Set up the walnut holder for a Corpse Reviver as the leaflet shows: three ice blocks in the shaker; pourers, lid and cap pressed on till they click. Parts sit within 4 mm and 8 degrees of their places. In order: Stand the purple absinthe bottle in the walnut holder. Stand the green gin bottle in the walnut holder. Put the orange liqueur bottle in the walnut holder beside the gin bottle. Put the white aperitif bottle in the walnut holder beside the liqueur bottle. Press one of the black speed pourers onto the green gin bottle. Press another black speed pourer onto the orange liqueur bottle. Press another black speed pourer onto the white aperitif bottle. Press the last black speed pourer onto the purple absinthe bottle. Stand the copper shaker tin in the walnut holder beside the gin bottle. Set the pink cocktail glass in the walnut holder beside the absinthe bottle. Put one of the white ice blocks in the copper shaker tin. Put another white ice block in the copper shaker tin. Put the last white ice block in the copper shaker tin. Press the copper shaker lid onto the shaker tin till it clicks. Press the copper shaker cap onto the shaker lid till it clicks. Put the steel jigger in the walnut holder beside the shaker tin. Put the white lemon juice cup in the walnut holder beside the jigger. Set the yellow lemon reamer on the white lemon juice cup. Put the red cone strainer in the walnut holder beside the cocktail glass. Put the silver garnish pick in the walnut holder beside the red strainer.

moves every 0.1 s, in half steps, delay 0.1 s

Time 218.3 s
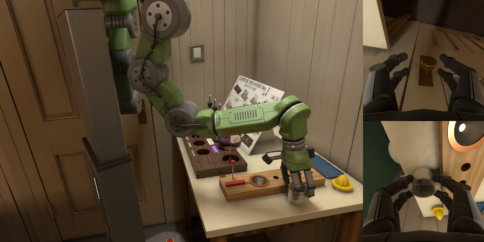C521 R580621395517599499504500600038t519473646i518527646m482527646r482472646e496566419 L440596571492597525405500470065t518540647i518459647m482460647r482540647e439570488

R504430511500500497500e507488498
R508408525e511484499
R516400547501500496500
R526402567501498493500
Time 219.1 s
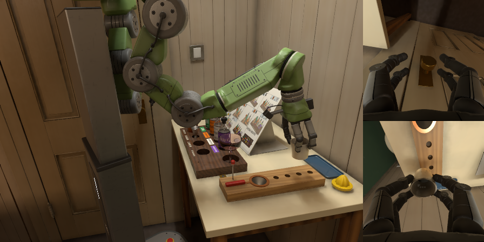C521 R587587418525597500498500600037t519474646i518527646m482527646r482472646e502557421 L440596572492597525405500470065t518540647i518459647m482460647r482540647e439570488

R512450613503476490500
R502452615503474490500
R485456614503470490500
R469458611505470491500
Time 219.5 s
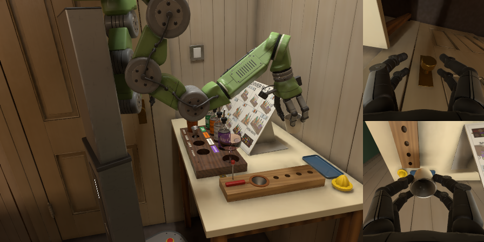C521 R590577442532595506480501598037t519474646i518527646m482527646r482472646e503554424 L440596572492597525405500470065t518540647i518459647m482460647r482540647e439570488

R450460603505470494500e485494509
R433462595504470495500e479496506
R420466587503470497500
R409470578502470501500
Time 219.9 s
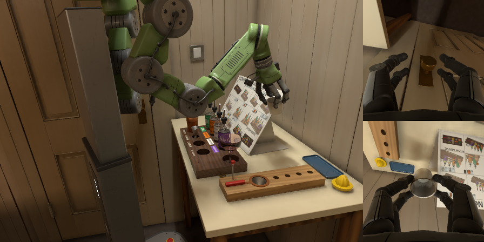C521 R580570462534593514461501592037t519474646i518527646m482527646r482472646e501554426 L440596572492597525405500470065t518540647i518459647m482460647r482540647e439570488

R399474568500470503500
R393478560499470504500
R388482553498470506500
R385488546497470507500
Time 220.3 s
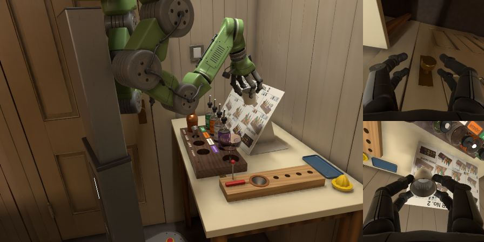C521 R557563479530593521440501580037t519474646i518527646m482527646r482472646e492549422 L440596572492597525405500470065t518540647i518459647m482460647r482540647e439570488

R383498539495470509500
R386508534494470511500e488494480
R396524527492470509500e495506483
R410542520492470509500
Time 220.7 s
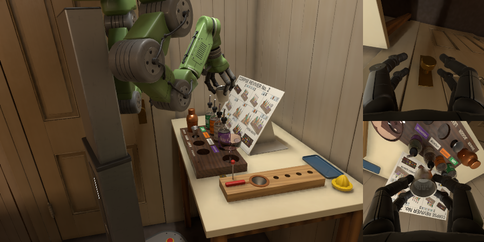C521 R535563487521595522426501568037t519474646i518527646m482527646r482472646e489547419 L440596572492597525405500470065t518540647i518459647m482460647r482540647e439570488

R425572514491470508500
R440596508491470508500
R456612503491472508500
R469618500492478507500
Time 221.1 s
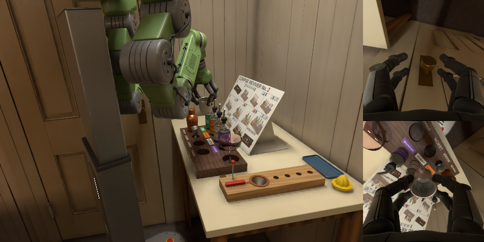C521 R518577490512597519413501550037t519474646i518527646m482527646r482472646e488553414 L440596572492597525405500470065t518540647i518459647m482460647r482540647e439570488

R477614500495484503500
R483604499499490502500
R488580498
R493554497500498500500
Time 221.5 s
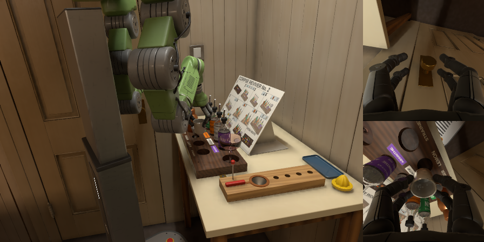C521 R512604490507598516408500538037t519474646i518527646m482527646r482472646e487563409 L440596572492597525405500470065t518540647i518459647m482460647r482540647e439570488

R497526497
hold
hold
hold
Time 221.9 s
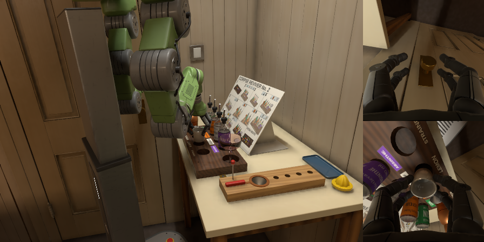C521 R511609490507598516407500537037t519474646i518527646m482527646r482472646e487564408 L440596572492597525405500470065t518540647i518459647m482460647r482540647e439570488

R497506497499500502500
R497512495497500503500
R497512495
R498510499
R500510500
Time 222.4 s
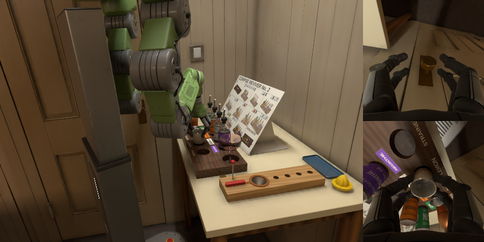C521 R511611490505599515407499537037t519474646i518527646m482527646r482472646e486564408 L440596572492597525405500470065t518540647i518459647m482460647r482540647e439570488

R500512500
R498518499
R498522499
R501522498
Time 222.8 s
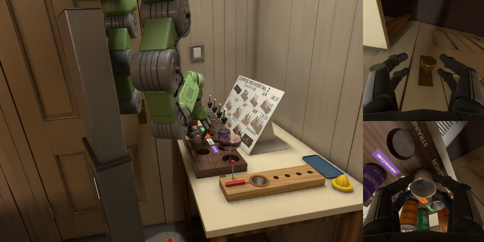C521 R511615490505599515407499537037t519474646i518527646m482527646r482472646e486565407 L440596572492597525405500470065t518540647i518459647m482460647r482540647e439570488

R500520500
R498514499
R498508499
hold
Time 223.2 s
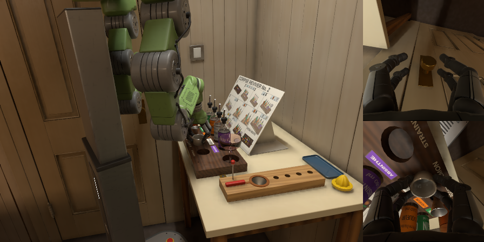C521 R511619490505599515407500537037t519474646i518527646m482527646r482472646e486566407 L440596572492597525405500470065t518540647i518459647m482460647r482540647e439570488

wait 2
R500500500t500503499i500494499m500494499r500506499
R500500500500502500500t500499500i500499500m500499500r500501500
Ri500501500m500501500r500499500
R498498499500502500500t500499500i500502500m500502500r500499500
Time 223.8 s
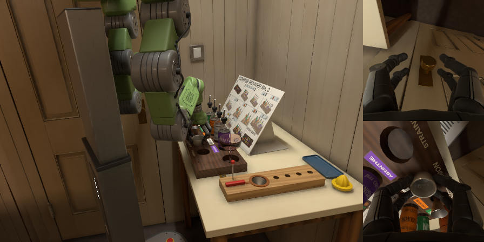C521 R511619490506599515407499538038t519473646i518527646m482528646r482471646e486566407 L440596572492597525405500470065t518540647i518459647m482460647r482540647e439570488

Rt500498500i500502500m500502500r500498500
R500496497t500500499i500500499m500500499r500501500
R500480497t500494500i500506500m500505500r500495500
R498458499500498500500t500489500i500511500m500511500r500489500
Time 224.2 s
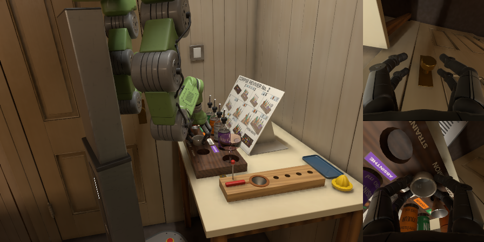C521 R511618490506599515408499539042t519471646i518529646m482530646r482470646e486565407 L440596572492597525405500470065t518540647i518459647m482460647r482540647e439570488

R501428498500500500500t500488501i500512500r500488500
R504404498500506500500i500508500m500508500r500492500
R509386495503516500500m500504500
R519376492504528498500
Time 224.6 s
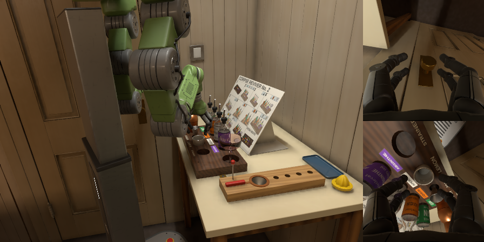C521 R511602489506599515409499541065t519459647i518540646m482540646r482459646e487560409 L440596572492597525405500470065t518540647i518459647m482460647r482540647e439570488

R534376486503542497500
R549386481503552497500
R574406469504558495500
R594432460504560495500e500468523
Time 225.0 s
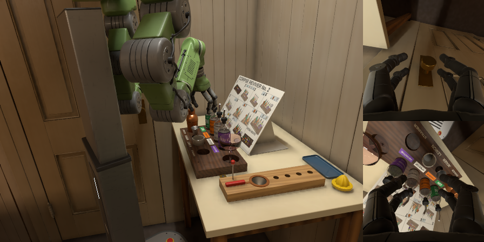C521 R520576486513598516427499568066t519459647i518541646m482541646r482459646e487548413 L440596572492597525405500470065t518540647i518459647m482460647r482540647e439570488

R607466453502560494500e503492528
R615494449502560494500e509508530 Le500498500
R616516445501558496500e516516531 Le500496500
R615528444500558497500
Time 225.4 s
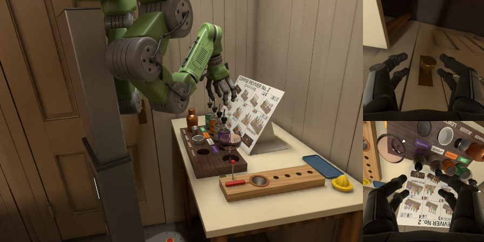C521 R543571476522597510463499593066t519459647i518541646m482541646r482459646e488549419 L440596572492597525405500470065t518540647i518459647m482460647r482540647e439570488

R613534442498558499500
R613538440497556500500
R610542437497556503500
R607542435499556504500
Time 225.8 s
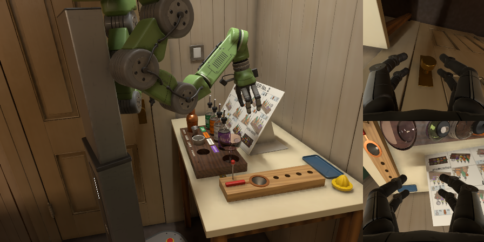C521 R568578463522598500503500600066t519459647i518541646m482541646r482459646e498550426 L440596572492597525405500470065t518540647i518459647m482460647r482540647e439570488

R602544431501556506500e570510518 Le500498500
R600548427502556507500
R595552420505556509500
R588554417507556508500
